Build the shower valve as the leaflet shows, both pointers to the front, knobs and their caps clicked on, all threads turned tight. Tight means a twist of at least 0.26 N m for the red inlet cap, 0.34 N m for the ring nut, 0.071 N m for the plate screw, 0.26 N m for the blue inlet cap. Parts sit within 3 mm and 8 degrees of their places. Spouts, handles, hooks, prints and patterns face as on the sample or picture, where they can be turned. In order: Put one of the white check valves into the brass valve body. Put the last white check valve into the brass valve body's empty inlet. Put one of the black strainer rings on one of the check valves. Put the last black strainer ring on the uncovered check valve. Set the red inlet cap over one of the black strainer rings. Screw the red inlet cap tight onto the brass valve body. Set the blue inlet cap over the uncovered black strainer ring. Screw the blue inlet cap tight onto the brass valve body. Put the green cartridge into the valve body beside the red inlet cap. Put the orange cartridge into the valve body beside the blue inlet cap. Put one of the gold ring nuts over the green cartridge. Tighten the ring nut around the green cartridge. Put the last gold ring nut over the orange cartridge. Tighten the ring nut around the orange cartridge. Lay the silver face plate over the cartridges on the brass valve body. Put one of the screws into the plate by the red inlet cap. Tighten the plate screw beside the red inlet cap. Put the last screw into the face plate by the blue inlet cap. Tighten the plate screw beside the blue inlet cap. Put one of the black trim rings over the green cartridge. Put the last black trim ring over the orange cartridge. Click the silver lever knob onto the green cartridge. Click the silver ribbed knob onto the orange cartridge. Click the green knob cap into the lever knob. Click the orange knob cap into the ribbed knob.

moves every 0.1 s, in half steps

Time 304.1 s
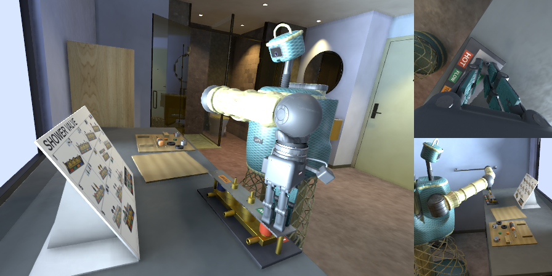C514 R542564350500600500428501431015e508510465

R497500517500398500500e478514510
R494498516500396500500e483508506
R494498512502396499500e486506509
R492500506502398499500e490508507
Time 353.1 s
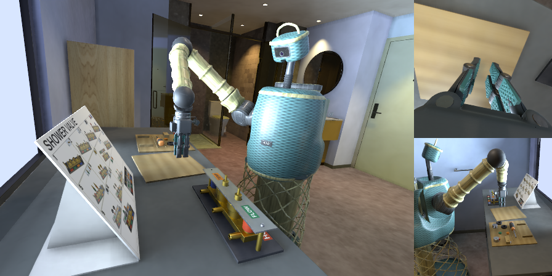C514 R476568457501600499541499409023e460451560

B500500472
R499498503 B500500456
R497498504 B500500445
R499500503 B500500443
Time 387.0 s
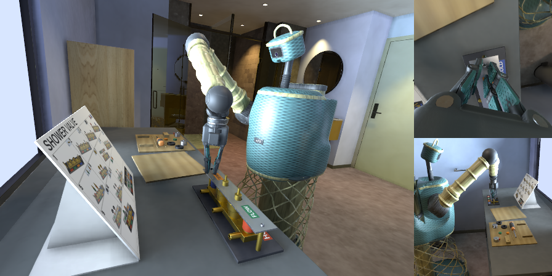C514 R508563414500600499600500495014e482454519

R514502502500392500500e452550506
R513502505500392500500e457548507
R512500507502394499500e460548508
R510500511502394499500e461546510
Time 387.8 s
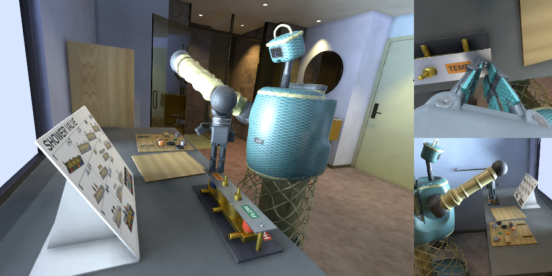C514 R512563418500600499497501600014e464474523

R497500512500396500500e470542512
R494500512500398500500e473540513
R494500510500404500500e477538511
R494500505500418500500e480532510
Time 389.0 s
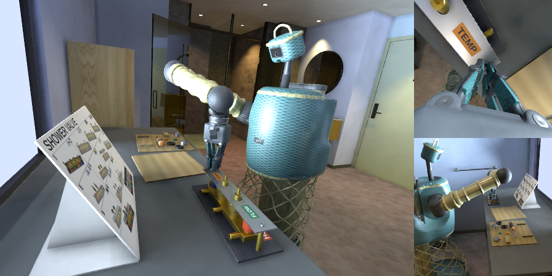C514 R510564421500600499416501555008e457484527

R510502493500566500500e514480491
R511502490500584500500e519470489
R510502488500598500500e524464486
R507504488500604500500e527462487
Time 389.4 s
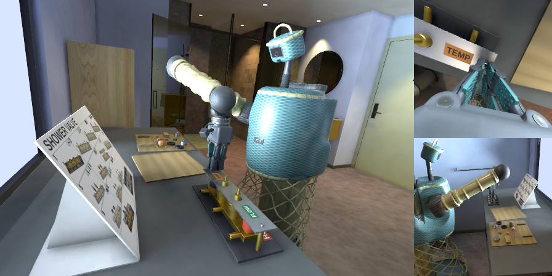C514 R512564419500600499464501593007e461478524

R505504487500606500500e531460485
R502504486500608500500e533458486
R500504487500608500500e533458486
R497504488500612500500e536458487
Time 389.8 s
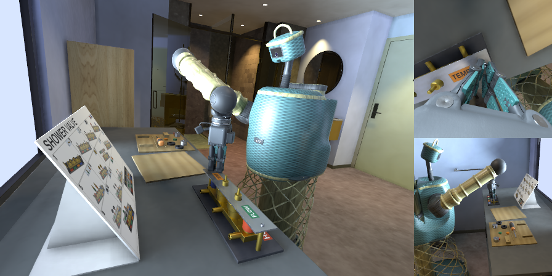C514 R512563416500600499543501590007e468469522

R493504490500614500500e539454488
R492504493500614500500e541454489
R491504495500614500500e544452490
R488506499503616501500e548452490
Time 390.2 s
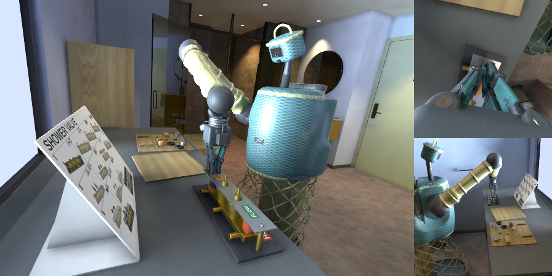C514 R509563414500600499596500526007e477459520

R487506502503614501500e550452489
R491506504503592501500e543460493
R495506504503562501500e531474491
R498506505503544501500
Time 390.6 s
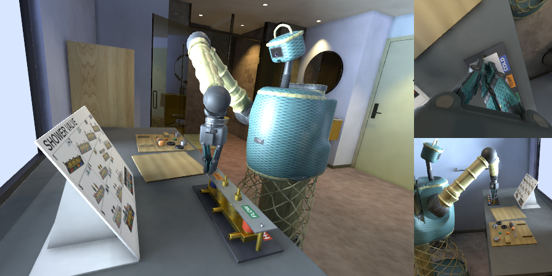C514 R507563414501600499593499464007e485450519

R498506505503538501500
R498506505503538501500
R498506505502538499500
R497506508502562499500e530478492
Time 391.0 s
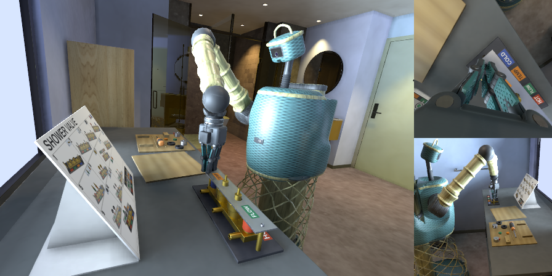C514 R506563415500600499579499438007e491446518

R494506512503592501500
R497506512503586501500e552468488
R500506509503560501500e538480491
R500506509504544498500
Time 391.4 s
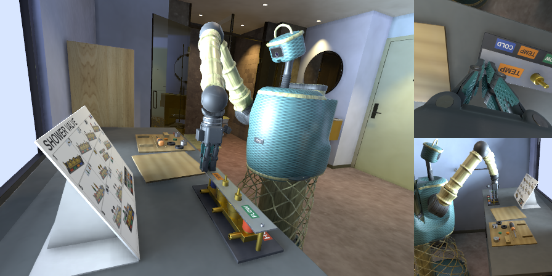C514 R505563416500600499533499406007e500439517

R502506508502540499500
R502506508502538499500
R502506508502538499500
R503506510504560498500e542484486
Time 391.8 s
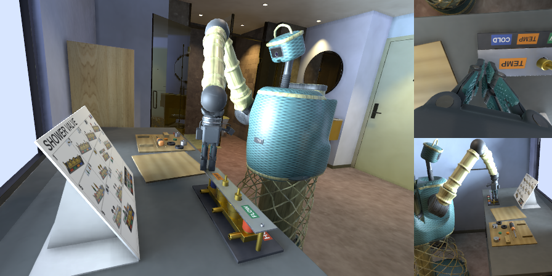C514 R505563417501600498504498400007e507436516

R502506514504590498500e564476480
R505508515504598498500e574476478
R506508513504586498500e567482479
R504508509503556501500e546490484
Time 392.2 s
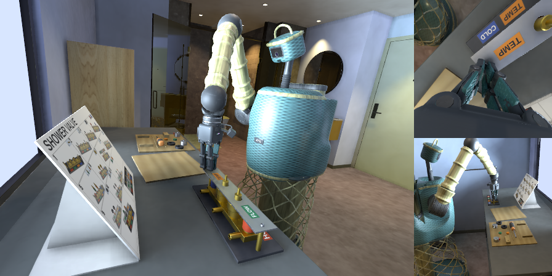C514 R506563420501600498439499421007e521430512

R503508505503524501500e520498490
R499508503e505502493
hold
R499508503503498501510
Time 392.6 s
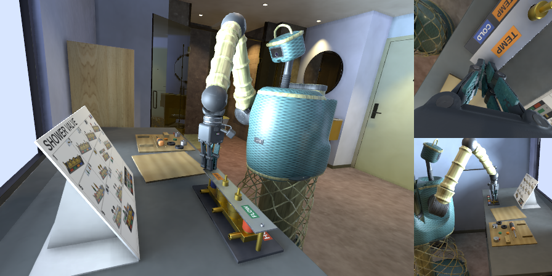C514 R506563420501600498430499428007e524429512

R497506499503474501507
R496504495502438499500
R495504489502412499500e425528514
R498504486500398500500e415534517
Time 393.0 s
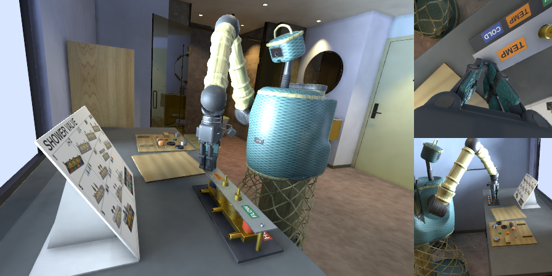C514 R505563419501600499464500407014e515432514

R503504483499392498500e414540515
R506504484499390498500e417544511
R506504486499390498500e421548512
R507504488501392497500e427550509
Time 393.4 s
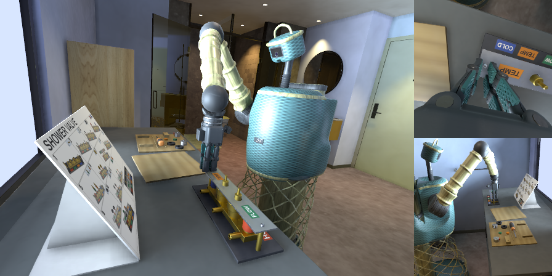C514 R505563417500600499534499406014e498441517

R511504490501392497500e430552507
R514502491499392498500e436552506
R514502493499392498500e443552506
R515502495502392499500e446554504
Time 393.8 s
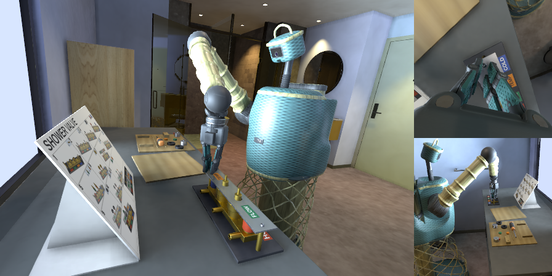C514 R507563414500600499592500461014e484451519

R515502499500392500500e449552505
R516502501499392498500e454548507
R514502506501392497500e457548507
R512500507500392500500e459548507
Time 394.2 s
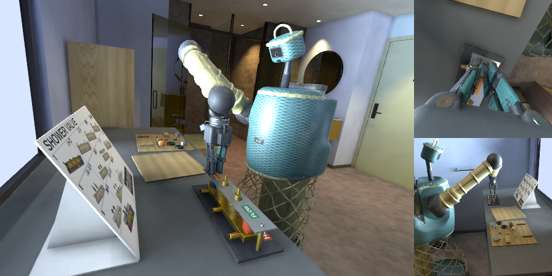C514 R510563415500600499587500550015e474462520

R511500508500392500500e461546508
R510500511500394500500e464544508
R506500513500392500500e466544512
R504500513500392500500e467544514
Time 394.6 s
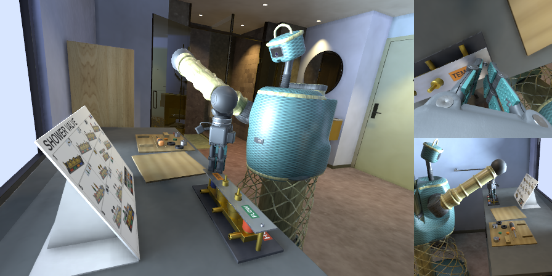C514 R512563417500600499522501597014e466472522

R502500513500392500500e469544513
R497500512499394498500e469542515
R494500512500398500500e473540513
R494500510500402500500e478538509
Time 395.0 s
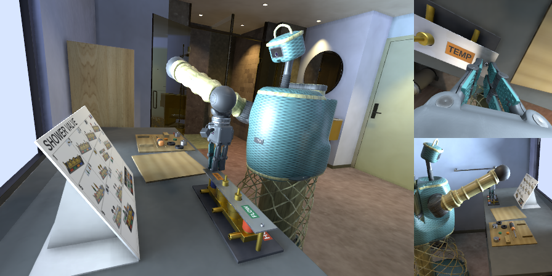C514 R511563420500600498445501584014e459481525

R495500507500412500500e481532507
R494500505500428500500e486526507
R495500503500454500500e491518504
R498500501500482500500
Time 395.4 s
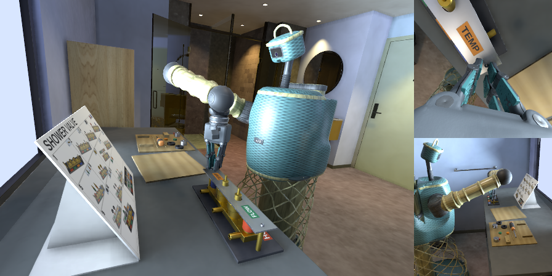C514 R510563421501600499410501544014e456487527

hold
hold
R504500498500516500485
R505500497500534500500
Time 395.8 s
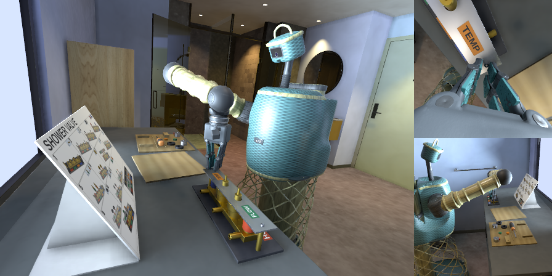C514 R510564421501600498411501546014e456487527

R507502497500550500500e512482492
R512502492500566500500e513482489
R511502490500584500500e517474489
R512502488500596500500e524464486
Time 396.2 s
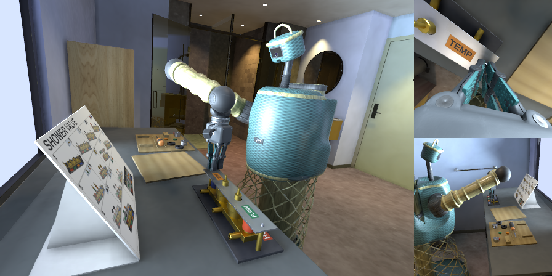C514 R511564420500600499445501583007e459482525

R509504487500602500500e527460487
R506504486499604498500e529462486
R504504485499606498500e529462486
R502504486500608500500e531460485
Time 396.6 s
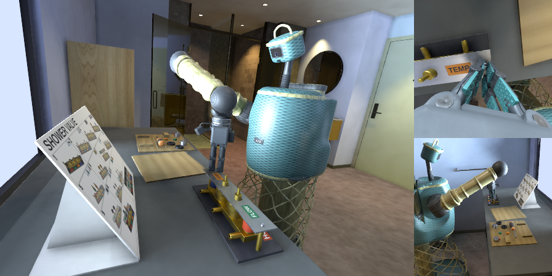C514 R512563418500600499510501600007e466473522

R498504487500610500500e533460486
R497504488500610500500e537458489
R493504490500612500500e539456490
R492504493500614500500e542452491
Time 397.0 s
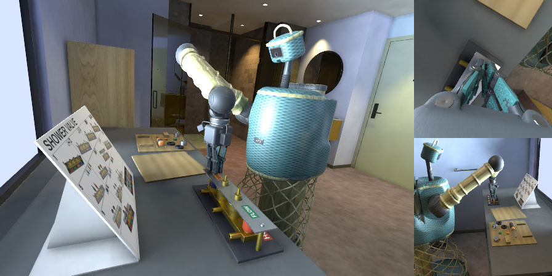C514 R510563415500600499580500560007e473463520

R491504495500598500500e538458491
R495504498500568500500e528472493
R498504501500546500500
R498506501500540500500
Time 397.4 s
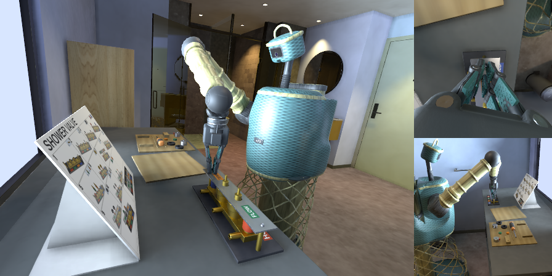C514 R508563414500600499600500502007e479456519

R498506501503538501500
R498506501503538501500e515486495
R498506501500540500500
R502500499500486500500
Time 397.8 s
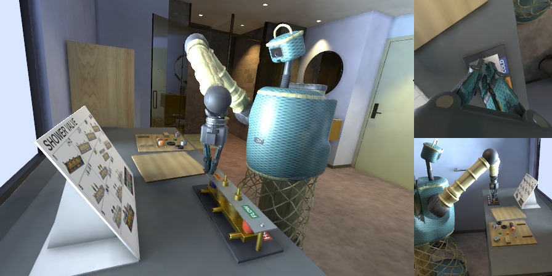C514 R507563414500600499595499470007e483452519

hold
hold
hold
hold
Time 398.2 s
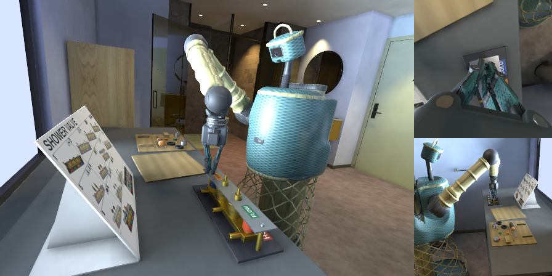C514 R508563414500600499599500483007e482454519

R497504499500532500500
R494506501500558500500
R496506500502542499500e516488497
hold
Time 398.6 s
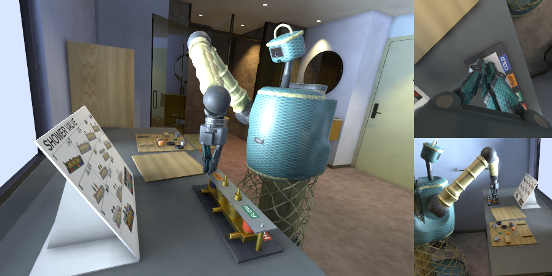C514 R507563414500600499591499458007e485450519

R500506500500504500500
hold
hold
R505504497500462500510
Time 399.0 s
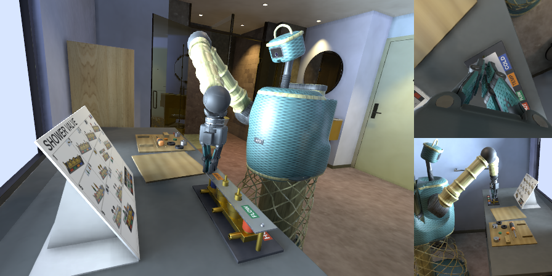C514 R507563414500600499590499456007e486450519

R512502497500422500507e461538503
R514502498499402498500e452548506
R515502499501392497500e451552504
R515502504500388500500e453552505
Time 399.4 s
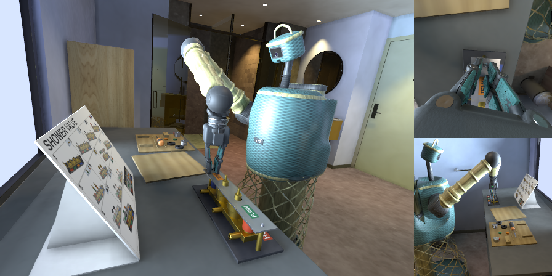C514 R509563414501600499597500523014e477459520

R514502506500386500500e457550507
R512502510499388498500e460550508
R510502511499388498500e462548509
R508500512500388500500e465546510
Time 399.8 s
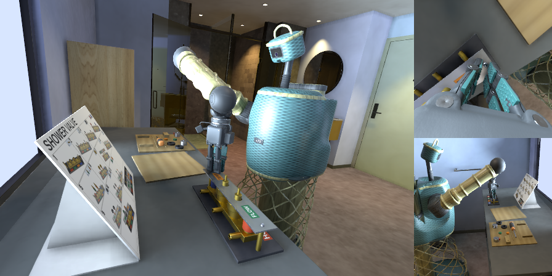C514 R512563416500600499546501589014e468469522

R504500513500390500500e467546509
R502502513502394499500e468544511
R497500512500400500500e472540511
R496500511500412500500e477534511
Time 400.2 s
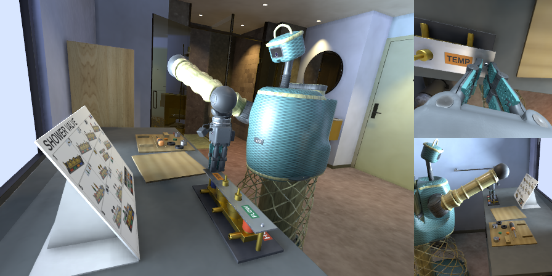C514 R512563419500600499467501594014e461479524

R497500508500430500500e482528509
R499500503500458500500
hold
hold
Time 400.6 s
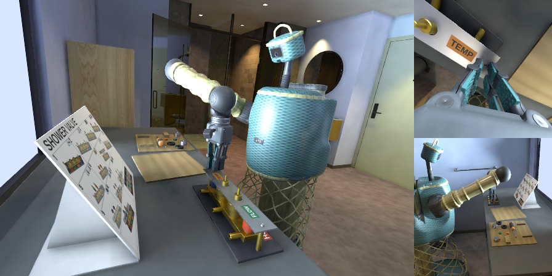C514 R511564420500600499437501578014e459483525

hold
R500500500500514500486
R503500496500532500500
R504502494500550500500
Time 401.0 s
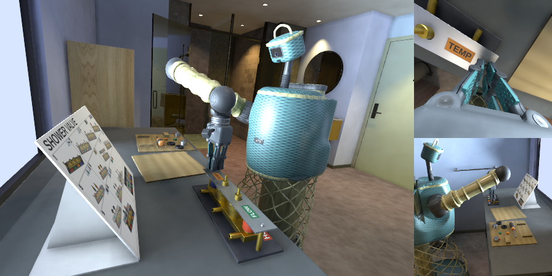C514 R511564420500600499443500582009e460481525

R506502490500564500500e514482491
R506504488500582500500e517478489
R504504485499598498500e525466488
R501504484500606500500e530460488
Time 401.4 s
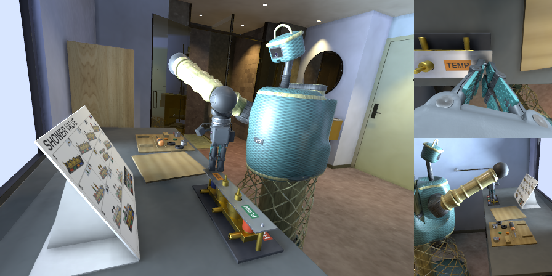C514 R512564418500600500504500600007e464475523

R499504485500610500500e531460487
R496504487500612500500e532458489
R494504487500612500500e537456489
R490506489500612500500e539454490
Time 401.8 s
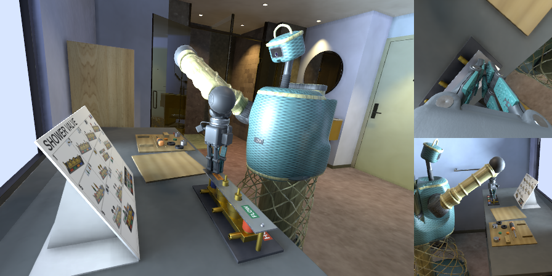C514 R511563415501600500570500572007e471465521

R500500500500500500500e500500500
hold
hold
R500500500
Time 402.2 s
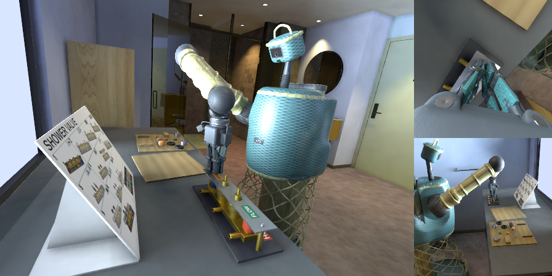C514 R511563415501600499577500564007e471465521

hold
hold
R499502498500520500500
R496504497500548500500
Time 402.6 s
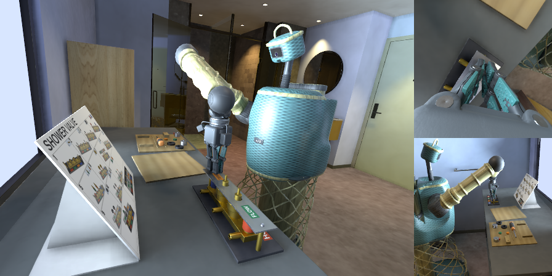C514 R510563415501600499581499559007e472465520

R496504497501548502500e517482494
R499506498501524502500
R500504500500508500500
hold
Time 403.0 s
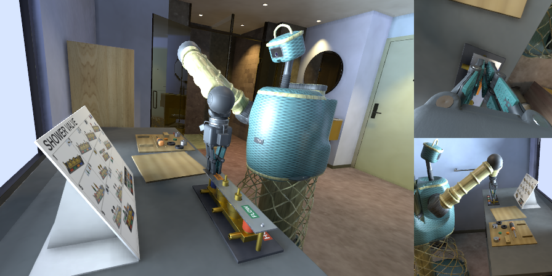C514 R510563414500600499591500540007e474462520

R500500500500500500500
hold
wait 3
R500500500500500500510
R500500500500500500507
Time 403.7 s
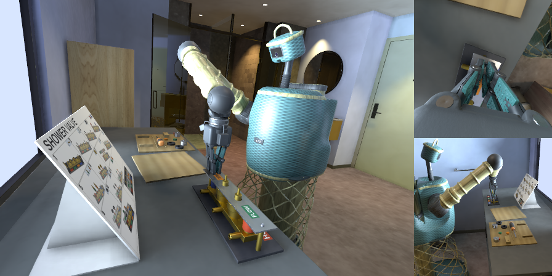C514 R510563414500600499592500540013e474462520

hold
hold
hold
hold
R500488504
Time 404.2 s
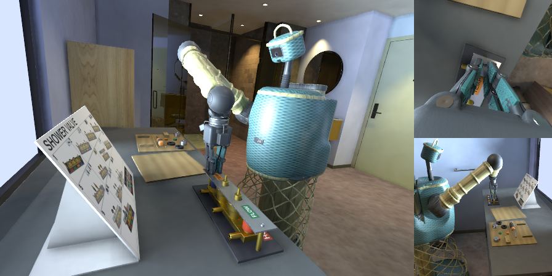C514 R510563414500600499591500540014e474462520

R495474513500502500500
R486464536500510500500
R475466559500518500500e485474565
R460474582500526500500e478474588
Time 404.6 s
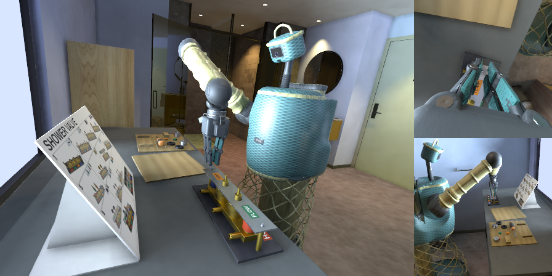C514 R507557422500600499594500534014e473457529

R451488601500532500500e478472602
R449496609500534500500e480474610
R448500612502534499500e482480611
R448504612502534499500e487486611
